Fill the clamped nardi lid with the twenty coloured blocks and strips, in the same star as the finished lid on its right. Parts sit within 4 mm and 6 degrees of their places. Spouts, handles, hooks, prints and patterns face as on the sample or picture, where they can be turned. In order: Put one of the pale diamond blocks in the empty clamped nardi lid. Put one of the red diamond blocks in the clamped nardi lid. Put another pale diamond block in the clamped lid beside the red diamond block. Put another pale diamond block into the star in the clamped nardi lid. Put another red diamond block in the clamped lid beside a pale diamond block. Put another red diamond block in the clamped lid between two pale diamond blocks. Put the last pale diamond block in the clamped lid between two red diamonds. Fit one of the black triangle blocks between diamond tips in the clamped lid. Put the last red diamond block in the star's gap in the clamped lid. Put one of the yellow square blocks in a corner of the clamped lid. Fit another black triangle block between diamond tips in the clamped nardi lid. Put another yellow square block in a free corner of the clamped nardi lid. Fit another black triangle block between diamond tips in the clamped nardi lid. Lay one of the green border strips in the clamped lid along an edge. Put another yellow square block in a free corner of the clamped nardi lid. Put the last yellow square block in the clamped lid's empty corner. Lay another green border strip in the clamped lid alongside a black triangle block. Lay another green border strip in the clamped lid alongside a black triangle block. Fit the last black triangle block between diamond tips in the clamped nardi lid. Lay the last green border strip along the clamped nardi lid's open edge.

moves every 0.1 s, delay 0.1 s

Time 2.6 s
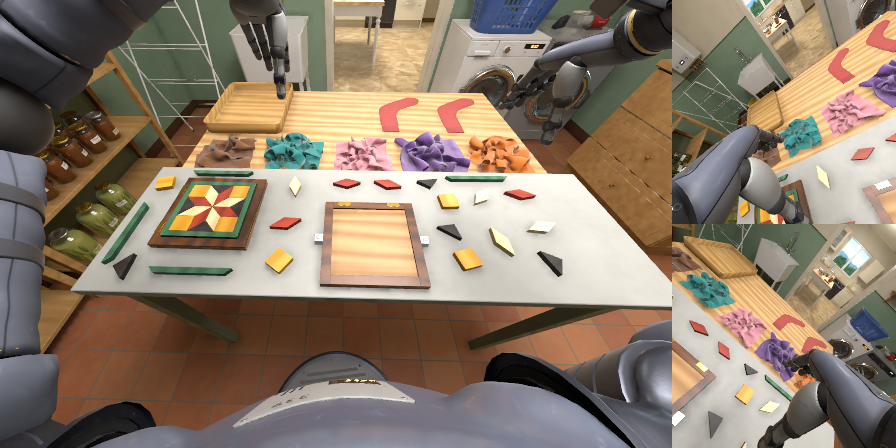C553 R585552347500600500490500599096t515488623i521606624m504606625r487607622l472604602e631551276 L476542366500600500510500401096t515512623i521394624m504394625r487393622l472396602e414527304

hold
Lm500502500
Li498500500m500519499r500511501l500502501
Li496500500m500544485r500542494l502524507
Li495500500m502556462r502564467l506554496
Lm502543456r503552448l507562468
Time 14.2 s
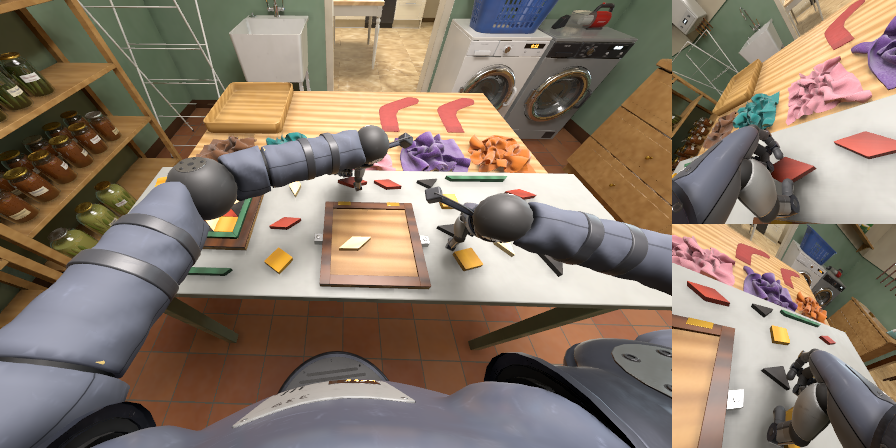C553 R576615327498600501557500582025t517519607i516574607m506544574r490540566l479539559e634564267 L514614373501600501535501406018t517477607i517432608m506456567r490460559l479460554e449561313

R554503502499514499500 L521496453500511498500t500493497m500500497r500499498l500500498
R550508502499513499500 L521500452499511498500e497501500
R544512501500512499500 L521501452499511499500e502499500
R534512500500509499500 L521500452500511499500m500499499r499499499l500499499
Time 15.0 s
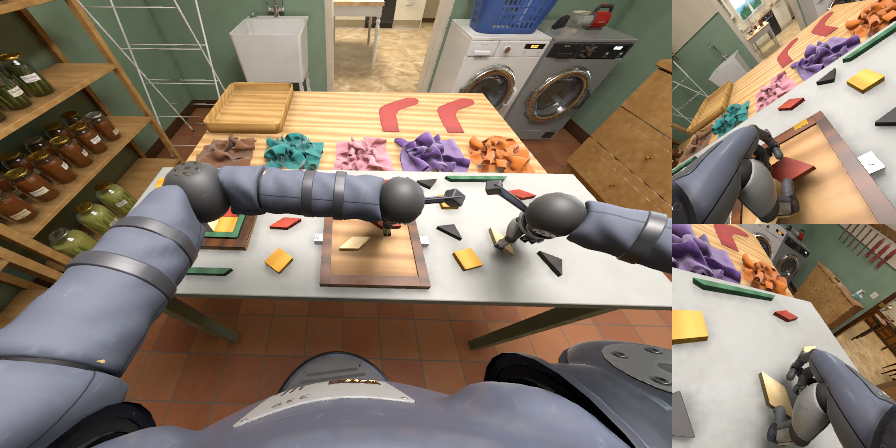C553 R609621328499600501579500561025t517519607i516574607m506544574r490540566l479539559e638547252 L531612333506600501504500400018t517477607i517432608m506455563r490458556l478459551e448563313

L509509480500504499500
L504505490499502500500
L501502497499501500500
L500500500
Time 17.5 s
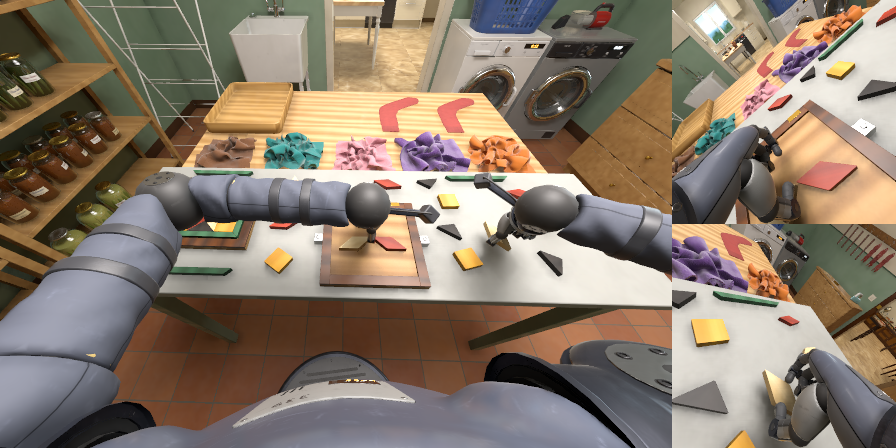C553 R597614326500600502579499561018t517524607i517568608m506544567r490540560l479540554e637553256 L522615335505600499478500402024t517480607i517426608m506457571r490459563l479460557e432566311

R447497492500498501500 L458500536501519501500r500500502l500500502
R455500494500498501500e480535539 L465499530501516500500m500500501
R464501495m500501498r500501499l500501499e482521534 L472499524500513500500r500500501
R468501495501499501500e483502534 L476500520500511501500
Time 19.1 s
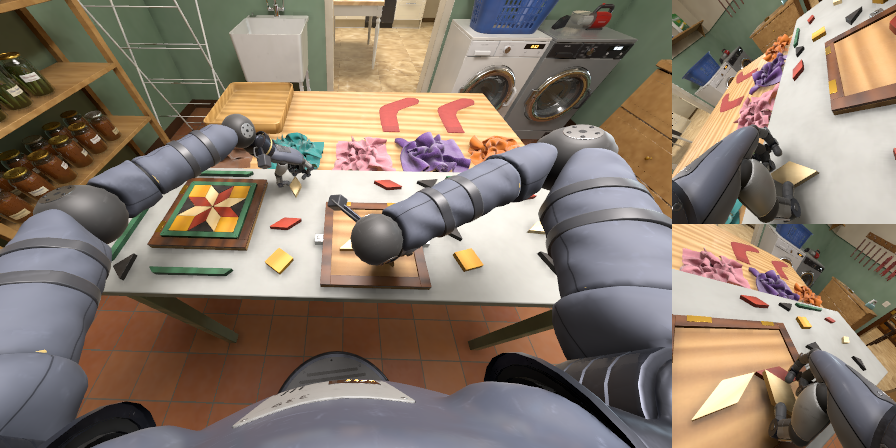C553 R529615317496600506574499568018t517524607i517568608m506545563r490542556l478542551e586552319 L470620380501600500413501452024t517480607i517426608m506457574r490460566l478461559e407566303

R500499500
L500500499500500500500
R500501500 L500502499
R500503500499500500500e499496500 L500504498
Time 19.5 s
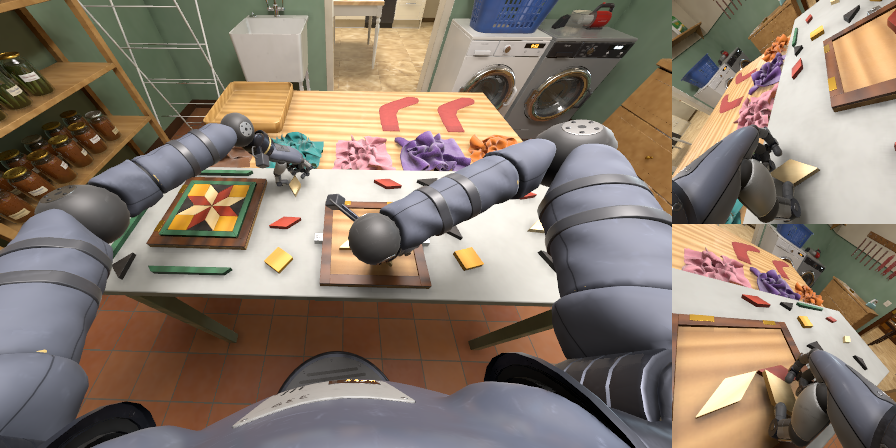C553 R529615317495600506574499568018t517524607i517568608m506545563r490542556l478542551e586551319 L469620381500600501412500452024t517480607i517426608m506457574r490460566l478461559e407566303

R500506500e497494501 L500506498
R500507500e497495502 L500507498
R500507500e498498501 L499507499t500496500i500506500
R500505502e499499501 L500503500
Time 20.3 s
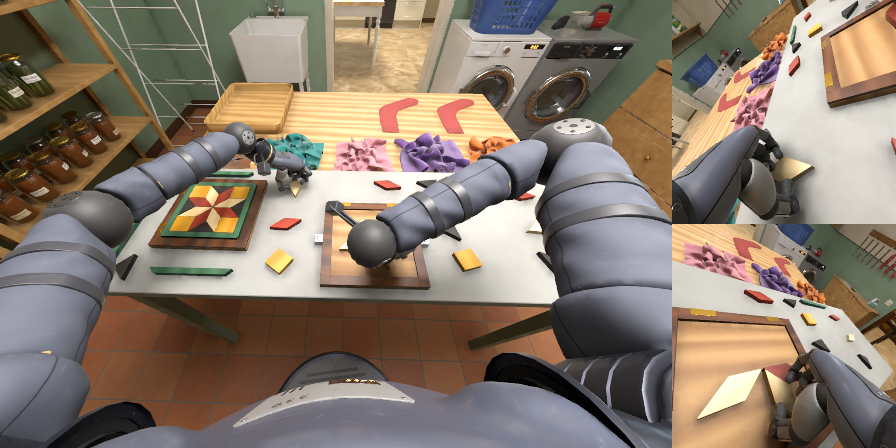C553 R528621318495600505574500568018t517524607i517568608m506545563r490542556l478542551e584551320 L469625380500600501412501452017t517476607i517431608m506457574r490460566l478461559e407568303

Rt500498500i500501500 L500499500t500497498i501505497m500500497r500500497l501499498
Rt500497500i500503500 L500495500t500494498i501506497l501499497
R503495501t499495500i499505500e504490499 L501490499m500500497r500500497
R509485504t499497500e510474496 L503486497t500494498i501508498m500500497r500500497l501500498
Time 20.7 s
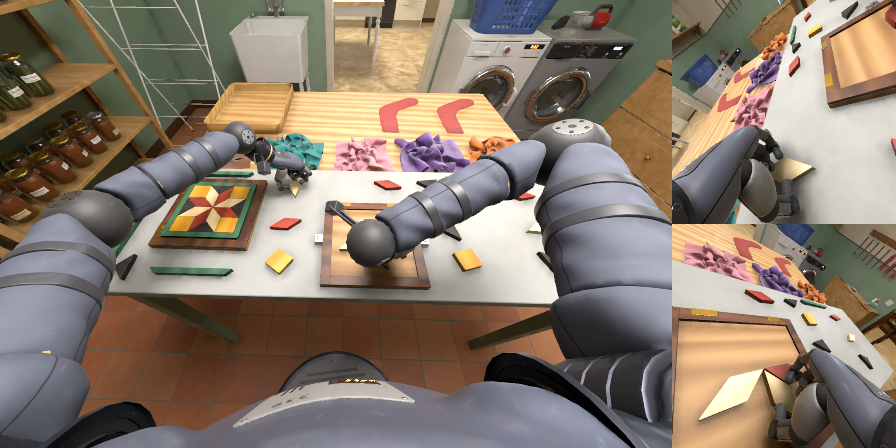C553 R528621318495600505574500568020t517522607i517569608m506545563r490542556l478542551e584551320 L469624380500600500412500452018t517477607i517432608m506457572r490459564l479461558e407568303

R517482507500499500500t500499500i500503500m500499504r500500503l500499502e520473490 L509483493499499500500m500500497r500500497l500500498
R525489511499498500500i500502499m500500506r500499504l501497503e532483484 L516482488499498500500m500500497l500500498
R534497515499498500500i500501499m500500506r500498508l501498505e542494477 L524483481499497500500m500500497r500500497l500500498
R543500519500498499500t500500499m500500506l500499503e548495471 L532483476499495499500
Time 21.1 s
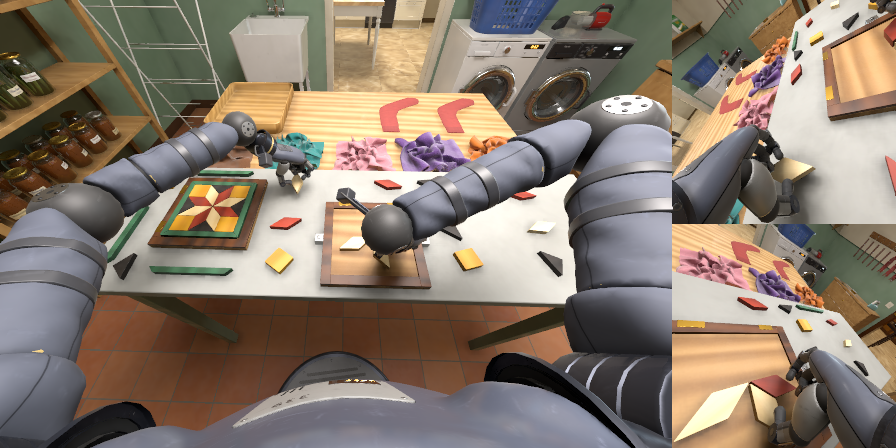C553 R535615321495600504573500569025t516519607i517574608m506544566r490542558l478540553e593542316 L473617377500600500413500451017t517477607i517432609m506457568r490460561l479460555e406564303

R547500521500497499500m500499505l500500502e552501463 L537487472499495499500m500500497r500499497l500499498
R548499522500497499500m500499504r500500502l500500502 L539492470499495499500
R548500522500497499500r500500502 L540499468498494499500
R547500522500497500500m500500501l501500502 L541500468498494499500m500499498r499499498l500499499
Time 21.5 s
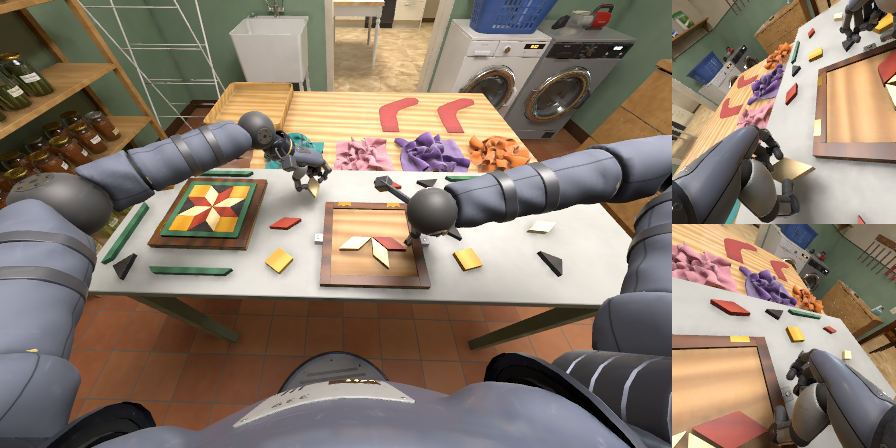C553 R554615330496600503570500572025t516519606i516574607m506544573r490540564l478539557e613541301 L487612366501600499417500445017t517477607i517432609m506457565r490459558l479460553e405560303

R548500522500497499500m500500501l501500502 L541500468498494498500
R548499522500497499500 L541500469498494498500
R547500521500498499500e521505464 L539502470498495499500
R547500522500498499500e517504468 L536506472499495499500
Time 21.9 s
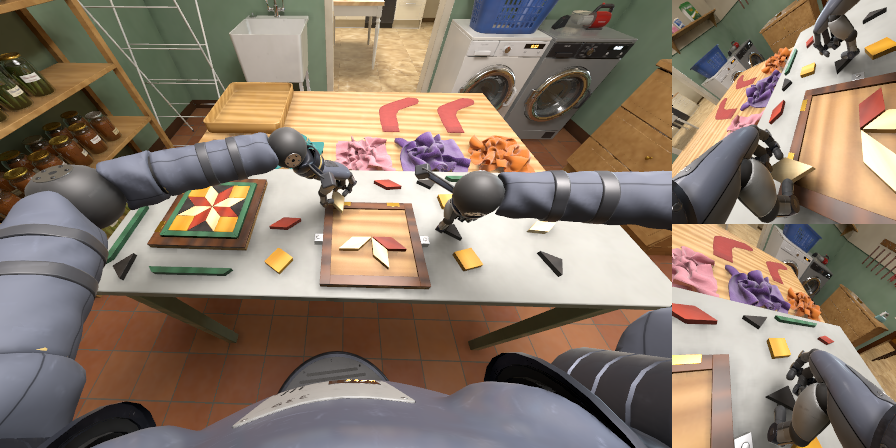C553 R574615339497600503567500575025t516519606i516574607m506543574r490540566l479539559e628545282 L504612352503600496422500438018t517477607i517432609m506456563r490458556l478459552e411559306

R547500522500497499500 L530509477499495499500
R547500522500497499500 L522510483
R547499522500497499500 L513508489499498499500
R547499522500497499500 L505504495
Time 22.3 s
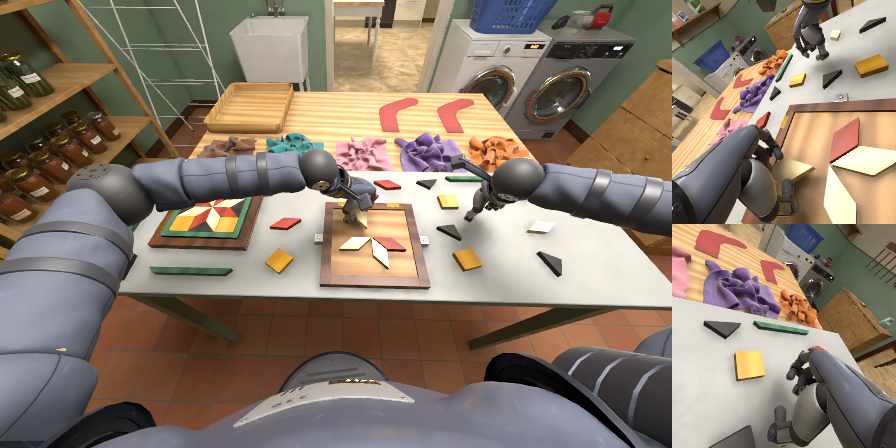C553 R595615349497600502564500577025t516519606i516574607m506543574r490540566l479539559e633547270 L518615342505600495426500433018t517477607i517432609m506456563r490458556l478459551e419561309

R547500522500497499500
R547500522500497499500
R548500522500498499500
R547502521500498499500
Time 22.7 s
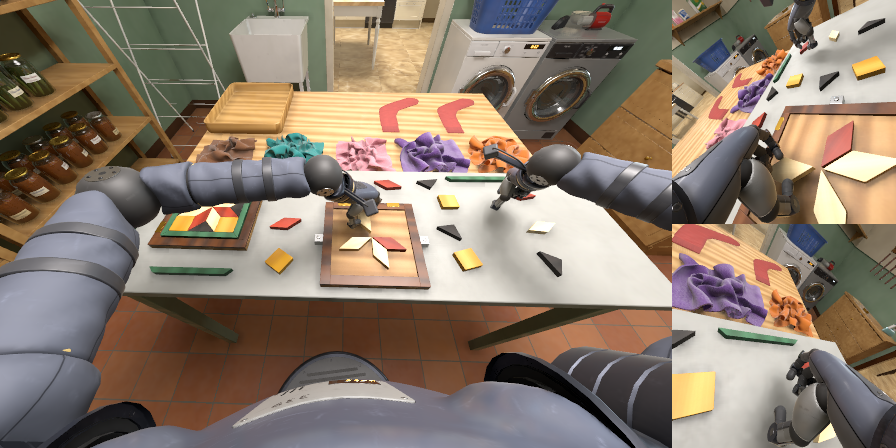C553 R615615358498600501560500580025t516519606i516574607m506543574r490540566l479539559e635549266 L519616341505600495427500432018t517477607i517432609m506456563r490458556l478459551e420562309

R545505521500497499500
R542510519
R535512516501498500500
R525512512
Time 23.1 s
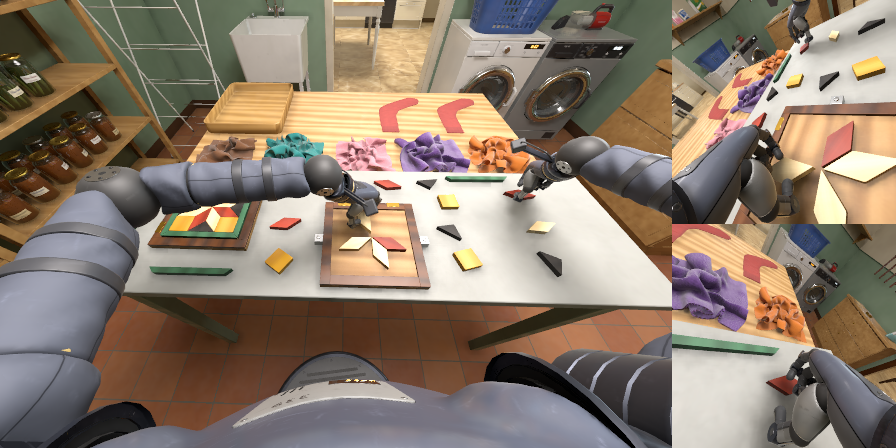C553 R635618367499600500557500582025t516519606i516574607m506543574r490540566l479539559e634549269 L519616341505600495426500432018t517477607i517432609m506456563r490458556l478459551e420562309

R515508507500499499500e496498508
R506504503e497497505
Re499498502
hold
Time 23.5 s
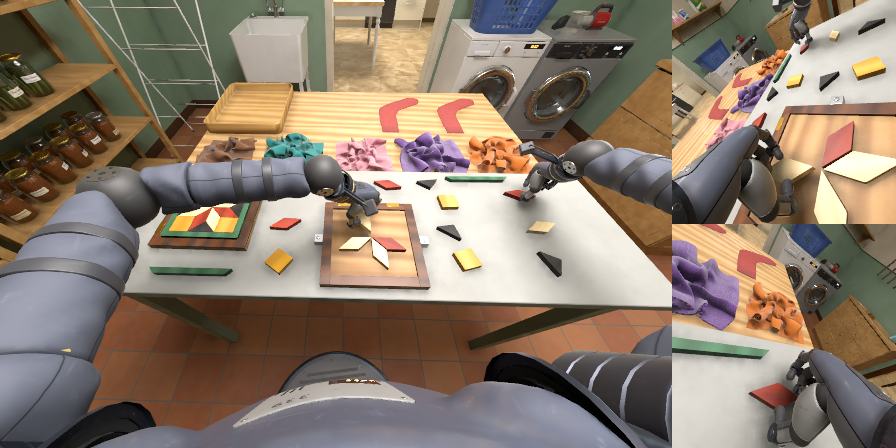C553 R642621370499600500556500583025t516519606i516574607m506543574r490540566l479539559e633549272 L519616341505600495427500432018t517477607i517432609m506456563r490458556l478459551e420562309

hold
R499502499 L501502501502499502500
R498505499501501500500 L501504501504499503500
R499506500 L501506500503499502500
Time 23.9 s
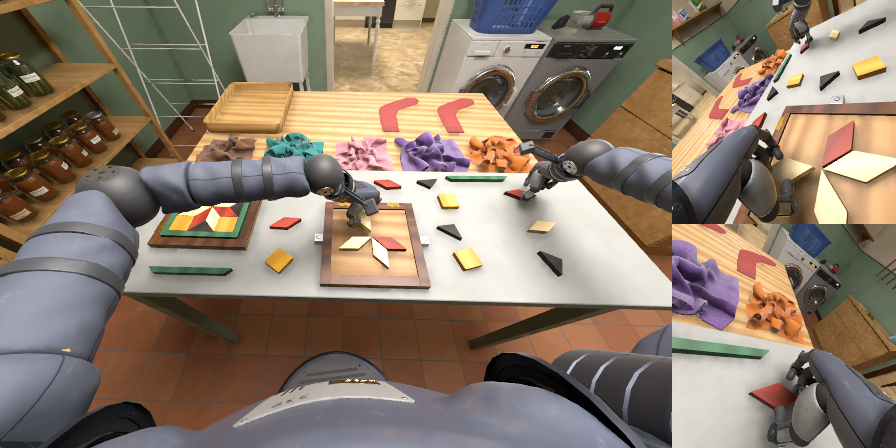C553 R642621370500600501556500583025t516519606i516574607m506543574r490540566l479539559e633548273 L519617341504600497427500432018t517477607i517432609m506456563r490458556l478459551e421562309

R500506500t500503500i500496500 L500507500
R500504500t501504500i501495500 L500508498e500500500
R499503500 L500507497e500500500
Ri500495500 L501504497
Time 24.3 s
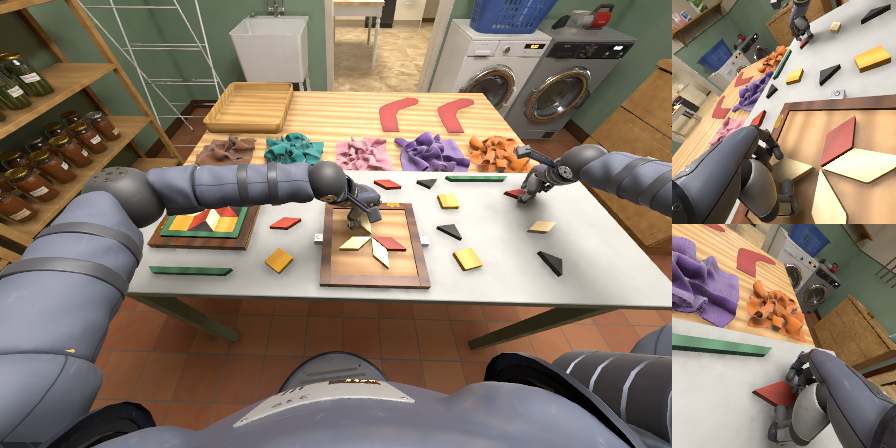C553 R642624370499600501557499582021t516521606i517571607m506543574r490540566l479539559e633549273 L519619341502600499428501431018t517477607i517432609m506456563r490458556l478459551e421563309

Rt500503500i500495500 L501502497t500495498i501506498m500499500r500499500
Rt500501500i500498500 L500501498t500498499i500502499m500499500
R500499499 L500501499t500501500i500499500m500501500r500501500
R500496499t500503499i501496498m500500497r500500497l500500498 Lt500503500i500498500m500501500r500501500
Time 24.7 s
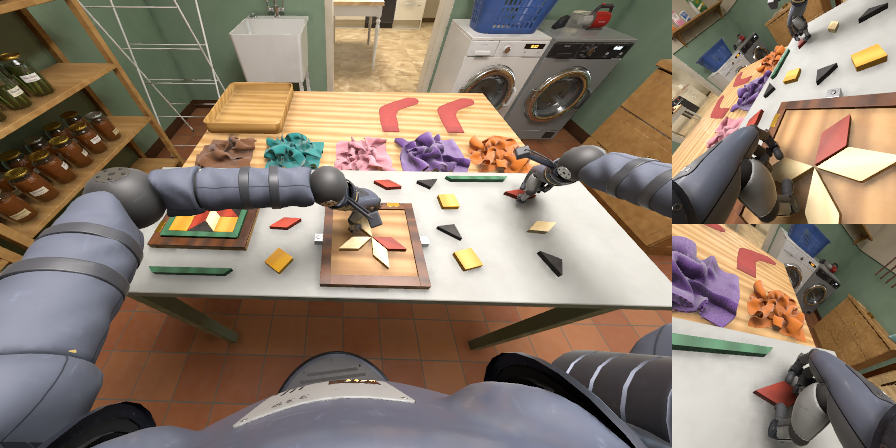C553 R642624370499600501557499582018t517523607i517568608m506543574r490540566l479539559e633549273 L520620340503600499427501431018t517477607i517432609m506455563r490458556l478459552e421563309

R500492500t500505498i501494497l501500497 L499499500t500505501i500496500
R497487499500498500500m500500497 L494489500500498501500t499504500i499494500m500500503r500501502l500501501
R492484498500497500500t500507498i501492498m500500497r500500497l501501497 L487481500500495501500t499501499i499495499m500500506r500501504
R482483495500494500500m500500497 L477484501500491500500t500500499i500498499m500499507l501502505
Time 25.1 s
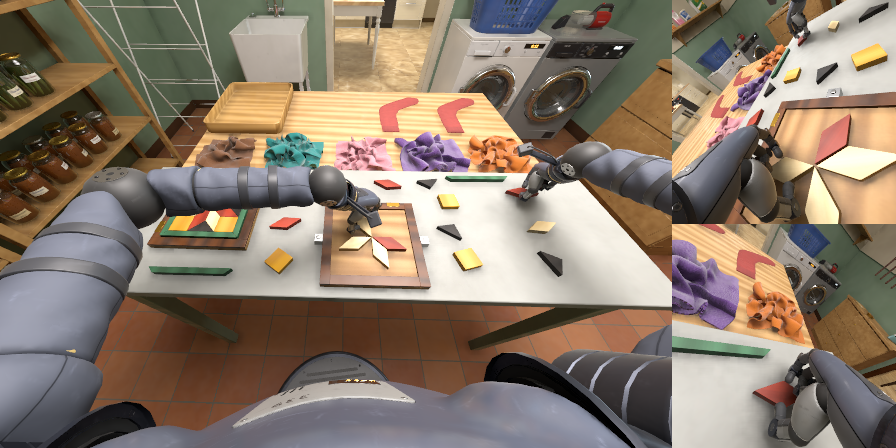C553 R641621370499600501556499583018t517523607i517568608m506543571r490540563l479539557e633549272 L519619340502600499428500430024t517481608i517428609m506456564r490459557l478459552e421562309

R473483493500491500500m500500497r500500497l500500498 L468492501500488500500m500500506r500500506l500500504
R462484490500487500500m500500497r500500497l500500498 L459498502500485501500m500500505l501501503
R454485488500485501500 L453500503500482501500m500501504r500500504l500500502e469498486
R449491486500483501500t500507497m500500497r500501497l500501498 L451500503500481501500e468497484
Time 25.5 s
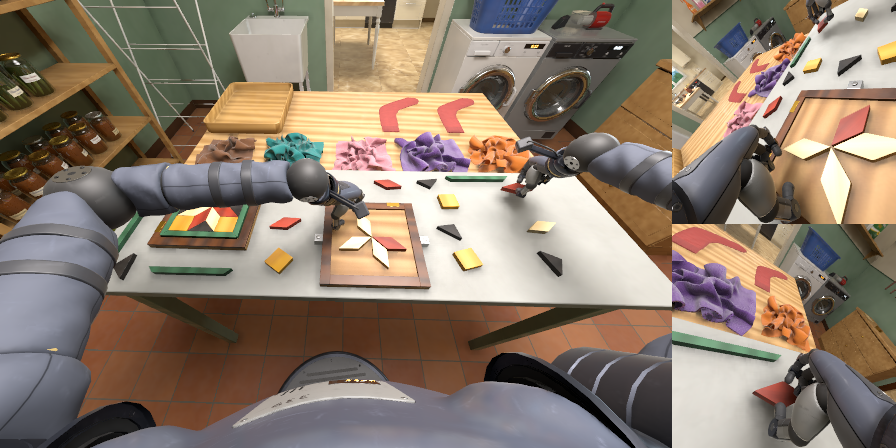C553 R631614367499600501545499590018t517523607i517568609m506544568r490540560l479540554e635549267 L506615341502600499441500419025t517481607i517426608m506456572r490460563l478460556e411560306

R447496486500481501500 L451500503501481501500r500500502l500500502e470498483
R446499486500481501500i501493496m500500497r500501498l500501498 L451502503500481501500e472500482
R446500486500482502500 L452504503500482501500e473501481
R446500486500481502500 L455508503500483501500l501500501e477502482
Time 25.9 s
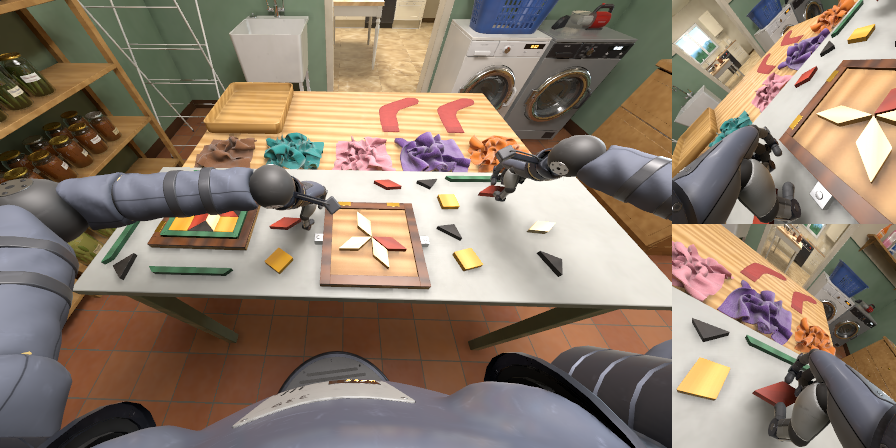C553 R608612362498600501520499598018t517524607i517568609m506544565r490541558l478541552e636549264 L485615342501600500466501406025t517481607i517426608m506457574r490460566l478461558e397560299

R446500486500481502500m500501499r500501499l500501499 L460513502500485501500
R446500486500481501500e495495512 L470512501500488501500
R445501486499482501500e495493516 L480510501500492501500
R446500486499482501500m500501500r500502499e493493519 L490506501500496501500
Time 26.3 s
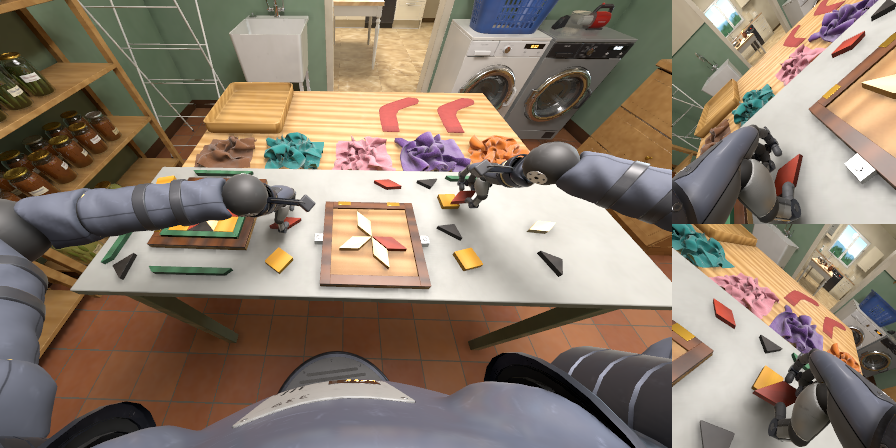C553 R585612356496600501492499600018t517524607i517568608m506544563r490541556l478542551e635548266 L468619343500600501488501401025t517481607i517426608m506457574r490460566l479461559e389561291

R446500486499481502500e493493519
R446500486500481502500e490493523
R446500486500481501500e487492527
R446500486500482501500
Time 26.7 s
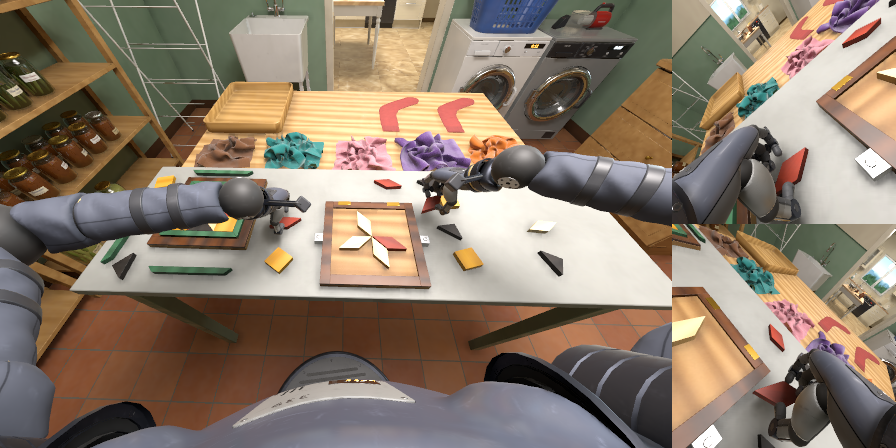C553 R562611350495600499465499594018t517524607i517568608m506545563r490543556l478542550e631545275 L466620343499600501491500400025t517481607i517426608m506457574r490460566l479461559e388562290

R446501486499482501500
R450504487499483501500
R456507489499485501500
R467509491499489501500e483498523
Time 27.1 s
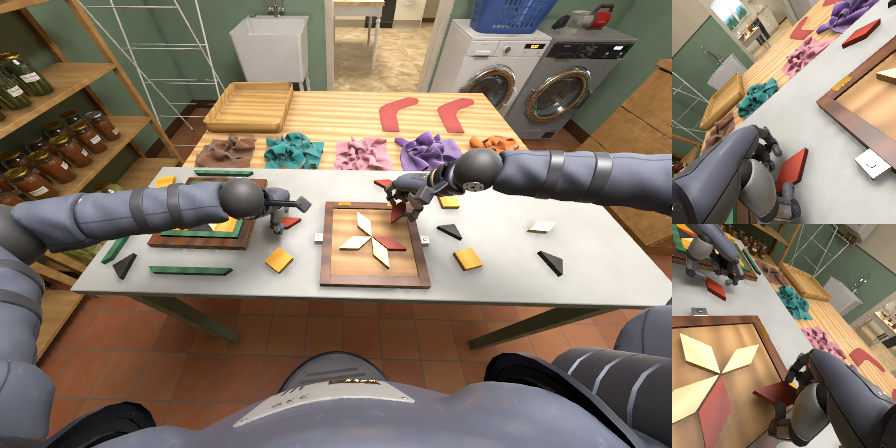C553 R539612344495600497442500581018t517524607i517568608m506545563r490543555l478542550e624542288 L466620343499600501491501400025t517481607i517426608m506457574r490460566l479461559e388562290

R478508494500492501500e487498516
R489505497
hold
R500500500500500501500
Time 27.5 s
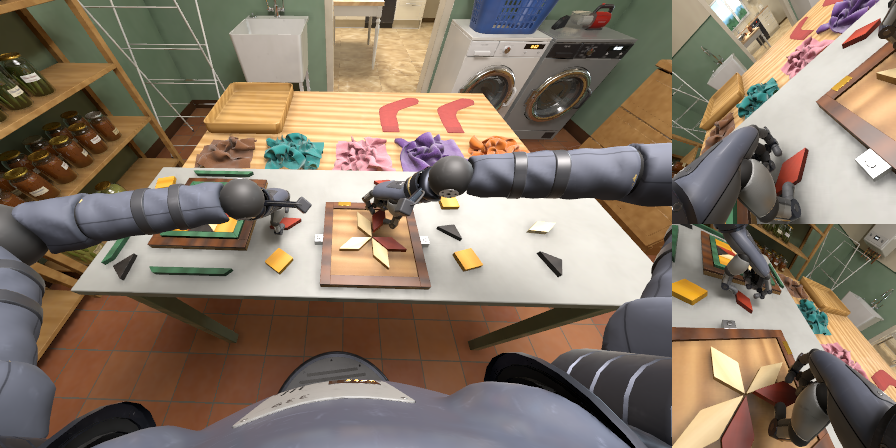C553 R529616341495600495432500573018t517524607i517568608m506545563r490543555l478542550e618542296 L466621343499600501491501400025t517481607i517426608m506457574r490460566l479461559e388562290

hold
hold
R501502500 L500503500
R502505500 L500506500
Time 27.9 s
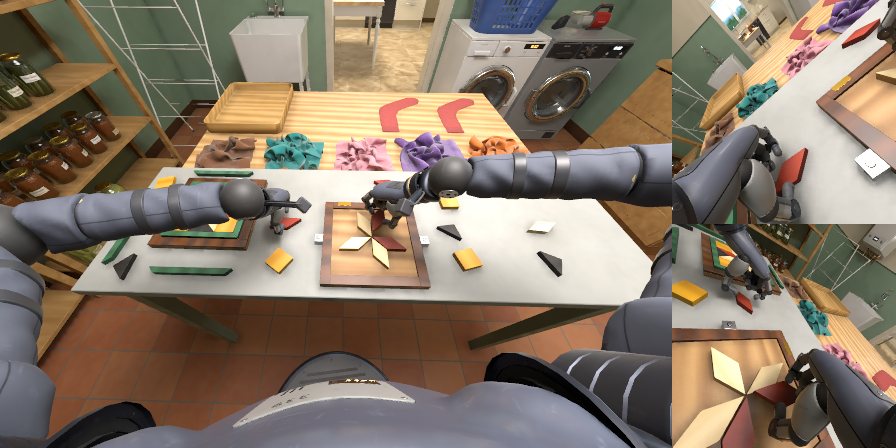C553 R528616341494600495432499573018t517524607i517568608m506545563r490543555l478542550e618542296 L466621343499600501491500400025t517481607i517426608m506457574r490460566l479461559e388562291

R502507500499500500500 L500508500
R501508500 L500507500t500496500i500504500
R499507499 L500505500i500505500
R498506497 L500503500t500496500i500505500
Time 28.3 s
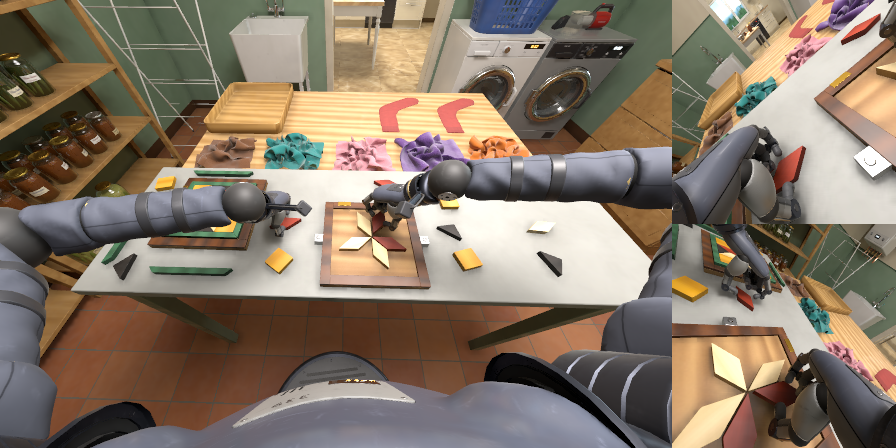C553 R529619341494600494432500573018t517524607i517568608m506545563r490543555l478542550e618544296 L466624343499600501491500400024t517480607i517427608m506457574r490460566l479461559e388564290

R498504496 Li501505500
R498502497t500505498i501494498 Lt501497500i501505500
R499501499t500502499i500498499 Lt500501499i500501499
Rt500499500i500501500 Lt500498498i500503498m500500499r500500499l500500499
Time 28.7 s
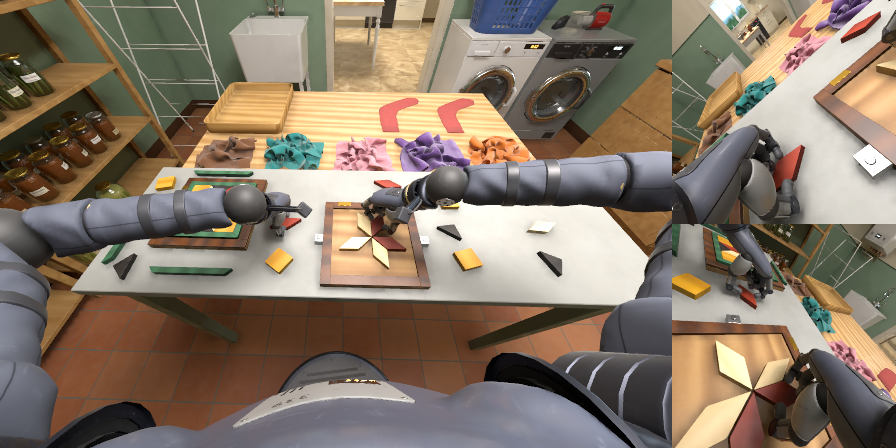C553 R528621340494600494432500573018t517524607i517568608m506545563r490543555l478542550e618545297 L466624344499600501491501400018t517477607i517432608m506457574r490460566l479461559e388564290

Rt500497500i500502500 L500496499m500500497r500500497l500500498
R501498499t500496501i500504500 L500492499t500495499i500504499
R507489499t499496500i499505500m500499503r500498502l501499502 L502487499500499500500i501506498m500500497r500500497l500500497
R516481500m500499506r500499504l500499503 L506485497500497500500t500495499i501507498m500500497r500500497
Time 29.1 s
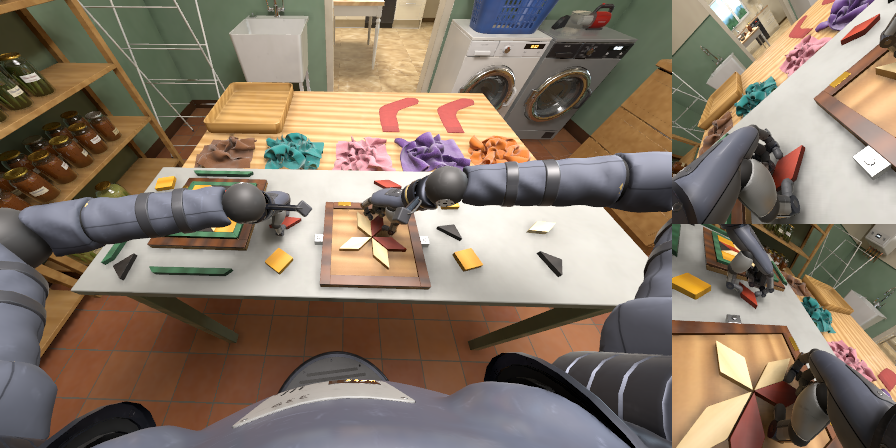C553 R529620340494600494432500573023t517521607i517571608m506545563r490543556l478542550e619544295 L466622343499600500491500400018t517477606i517431608m506457571r490460563l479461557e388563290

R527484500501501500500t499500499r500498507l501498506 L514483493500494499500t500494498i501508497m500500497l501499498
R537493499m500500506r500499506l500499504 L522483489500490499500m500500497r500500497l501499498
R548499500500501499500m500500505r500499503 L530483485500486499500e530496524
R555500501500502499500m500499505r500500502l501499503 L537484483500484499500m500500497r500499497l500500498e538498528
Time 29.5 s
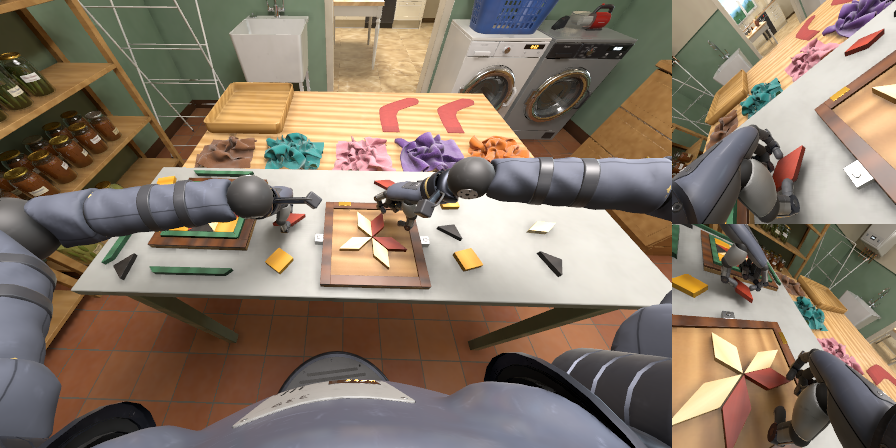C553 R539615340494600496433499574025t516520607i516574608m506544569r490541562l478540556e626544286 L471616341501600500500500400018t517477607i517432608m506457568r490460561l479460555e393562294

R558500500501502499500r500500502 L541490480500482499500e547504529
R558500499501501499500 L542497478500481499500m500500497r500499498l500500498e554507527
R557500500501501499500r500500502l500500502 L542500478500480499500e559496525
R557500501500501499500 L543500478500480498500m500499498r500499498l500499499e562482522
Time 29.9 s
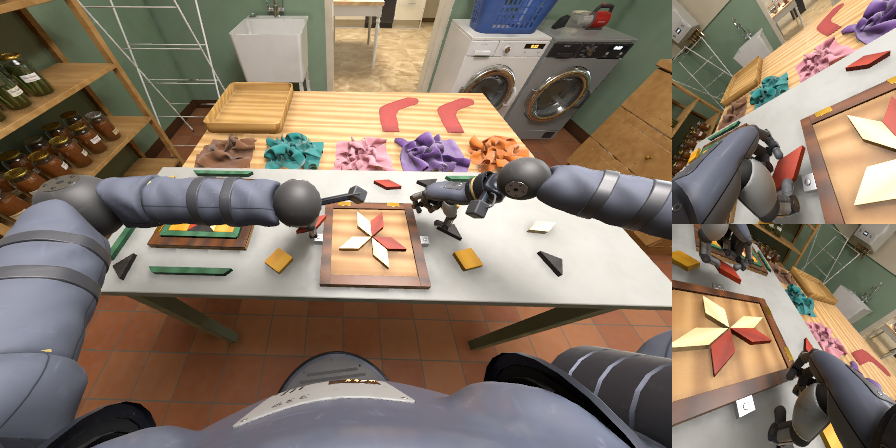C553 R563615340495600497434499576024t516520607i516574608m506543574r490541564l479539558e635548267 L487612332502600501525501403018t517477607i517432608m506457565r490459558l479460553e412563306

R557500501500501499500 L543500479501480499500e565476517
R558500500501501498500e505512471 L541501479501480499500e563483510
R558500500501502498500 L538504480501482499500m500499499r499499499l500499499e557499504
R557500500 L534509482500484499500e548513499
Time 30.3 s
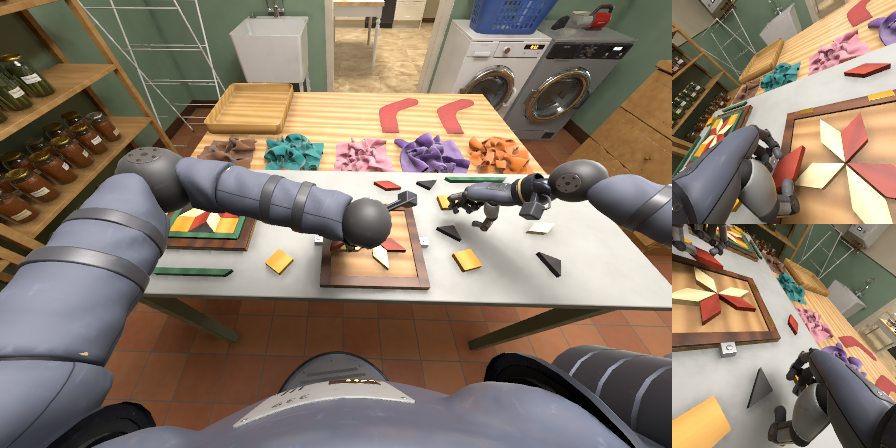C553 R587615340496600498436499577024t516520607i516574608m506543574r490541566l479539560e638553253 L506612323504600503552501415018t517477607i517432608m506456563r490458556l478459551e439556313

R556499501501501499500 L526510487500488499500e536512497
R556500501501501498500 L517509491500492499500e524507497
R557501500501502498500 L508505495500496499500e512504498
R556503500 Le504502499
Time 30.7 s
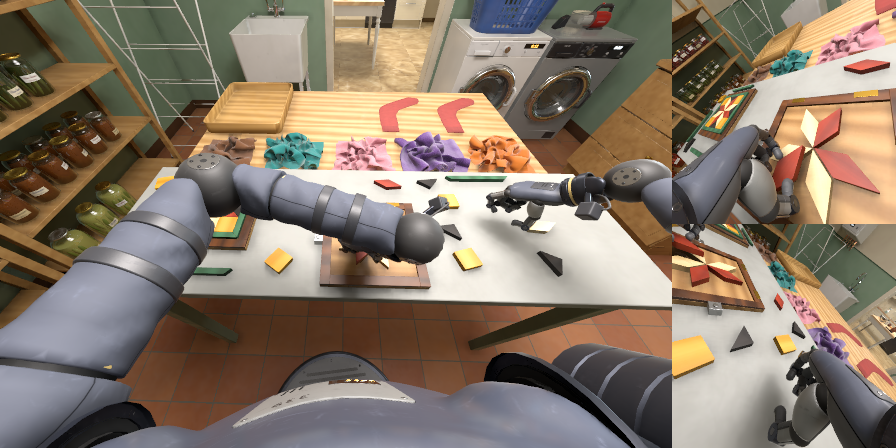C553 R612615340497600499438499578024t516520607i516574608m506543574r490541566l479539560e638556246 L517615317504600505567501426018t517477607i517432608m506455562r489457556l478458551e455559312

R552509500500501499500
R546513501500501499500
R536513501
R524510500501501499500 L500500500
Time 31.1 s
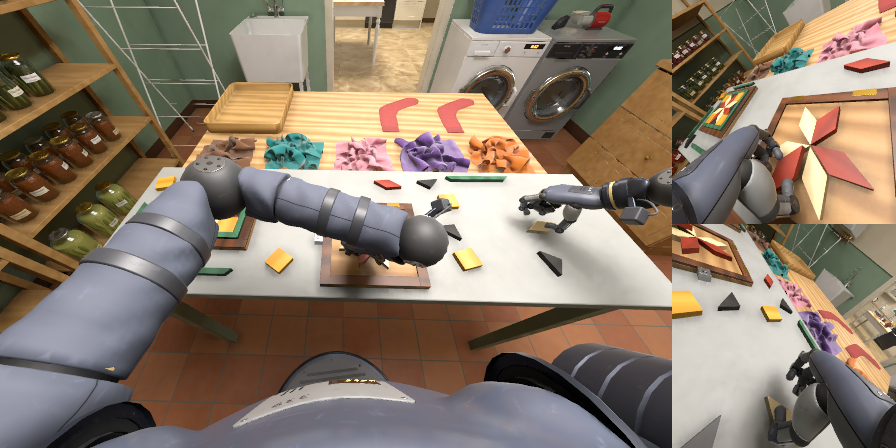C553 R635618340498600500439499579024t516520607i516574608m506543574r490541566l479539560e638555247 L518616317505600505568500427018t517477607i517432608m506455562r489457556l478458551e456560312

R512505500
R503501500
hold
hold
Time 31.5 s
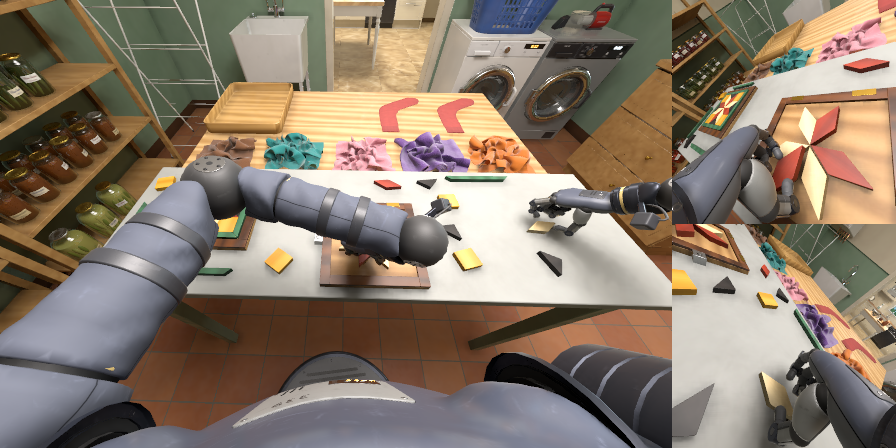C553 R641621340499600500440499580024t516520607i516574608m506543574r490541566l479539560e638554249 L518616317505600505568500427018t517477607i517432608m506455562r489457556l478458551e456560312

R499503499499500499500 L500502500
R499505499 L500505501499500499500
R498506499 L500507501
R499506499t501505500i501495500 L499507501
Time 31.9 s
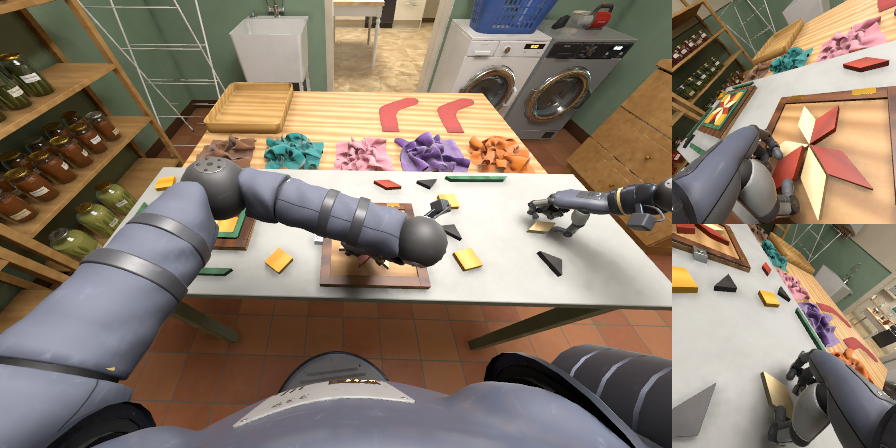C553 R641622340500600500440500580024t516520607i516574608m506543574r490541566l479539560e638554249 L518617317505600504568500427018t517477607i517432608m506455562r489457556l478458551e455561312

R499505500 L500505501
R500503500t501505500i501495500 L501504502
Ri500495500 L502502503
Rt500498499i500499499 L501502503t500495498i501506498
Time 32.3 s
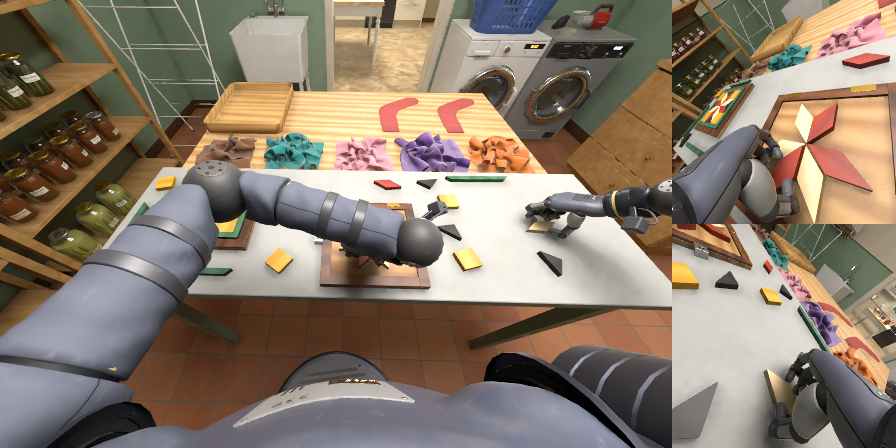C553 R641624340500600500440500580018t517524607i517570608m506543574r490541566l479539560e638554250 L518620318505600504568499427018t517477607i517432608m506455562r489457556l478458551e455562312

Rt500500499i501497498m500500499r500500499l500500499 Lt500498499i500502499
R500500500t500504498i501495497m500500497r500500497l500500497 L500501500t500501500i500499500e501506499
R500496500l501500497 Lt500503500i500498500
R499491500t500506499i500494499m500500497r500500497 L499498500t500505501i500496500
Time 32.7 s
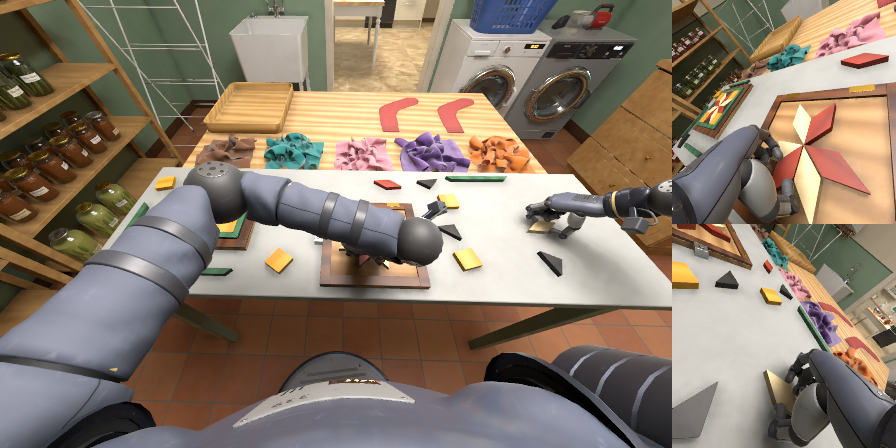C553 R641624340500600500440500580018t517523606i518568607m506543573r490541565l479539559e638554250 L518620318505600504568499427018t517476607i517431608m506455562r489457556l478458551e456563312

R496487500t500506498m500500497r500500497l501501497 L493489500500499500500t499503500i499495500m500501503r500501502l500501502
R491485499i501493498m500500497 L484481499500498501500m500502507r500501504l500501503e489485503
R482483499m500500497r499500497 L473485498500496501500m500501508r501503505l501502506e480482504
R472483498500499500500t500506498m500500497r499500497l500500498 L463495498499494500500m500501507r500501506l501501503e471487503
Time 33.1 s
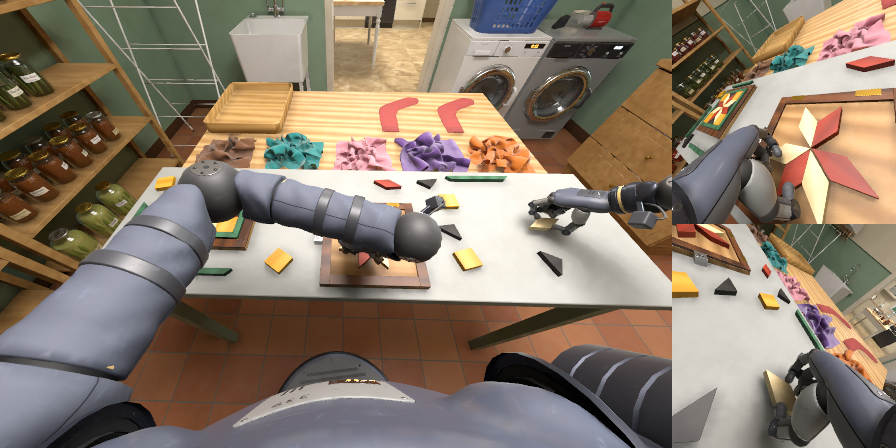C553 R639620340500600500440500580017t517524607i517569608m506543569r491541561l479540555e638555248 L515616318505600504569499428024t516480607i516427608m506456565r490458558l478459552e453561312

R461483497 L453500498499492500500m500500505r500500504e461485502
R452484498499498501500m500500497r500501497l500500498e500502494 L446500498499491501500r500500504l500500502e459471500
R447490497 L443500497500490501500m500500502r500500502e458460497
R444496497499498501500 L442499497500490501500r500500502e460459492
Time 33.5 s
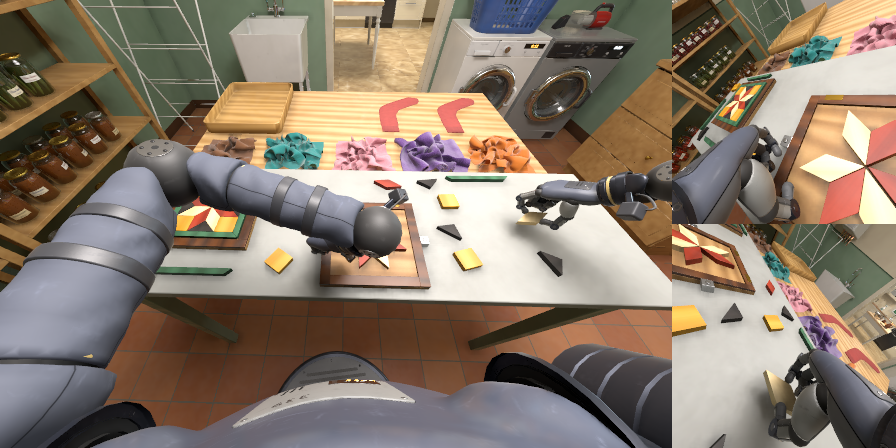C553 R624613339499600499439500579017t517524607i517569608m506543566r490541558l479540553e638556244 L497615318504600504576499435024t516480607i516426608m506457573r490460563l478460556e438552313

R444500496499498502500m500501498r500501499l500501499 L443499497499490501500r500500502l500500502e456469489
R444500497 L443500497498490501500e457474485
R443499497500499501500 L443500498499491501500e455480482
R443500496499498501500 L443500497499491501500l501501501e451489478
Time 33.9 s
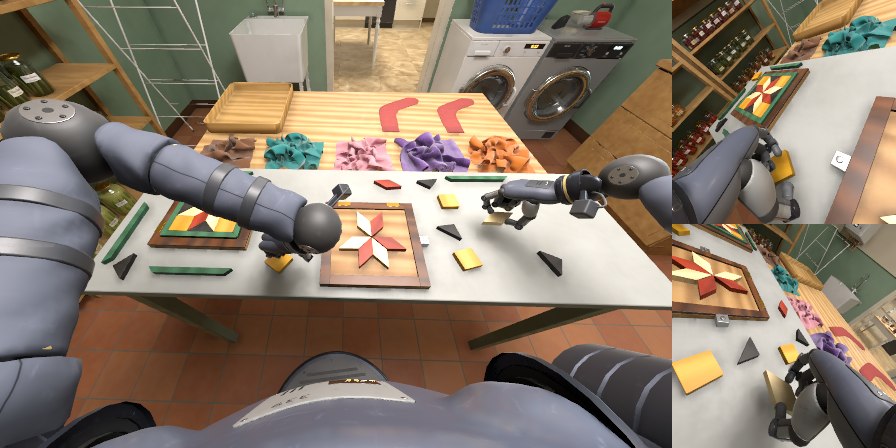C553 R600612338498600498437500578018t517524607i517569608m506544563r490542556l478541551e638555246 L472615316503600504585499447024t516480607i516426608m506457574r490460566l478460559e419538309

R444500497 L443499497499490501500e451495475
R444500497499498501500 L443500497499490501500e452497471
R444500497 L443500498500491501500e452498466
R444500497500499502500 L443500498500491501500e452505461
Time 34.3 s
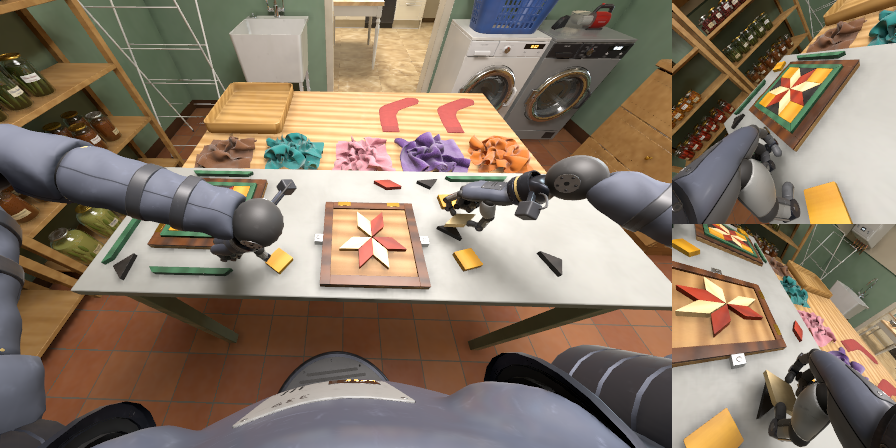C553 R573612336497600496434501576018t517524607i517569608m506544563r490542556l478541551e637551259 L445615315502600503592499461024t516480607i516426608m506457574r490460566l479461560e393534294

R443499497499498502500 L443500497499490501500
R444500496 L443500497499490501500
R448505497499499501500 L443500498500491501500
R455509497500499501500 L443500497500491501500e470505453
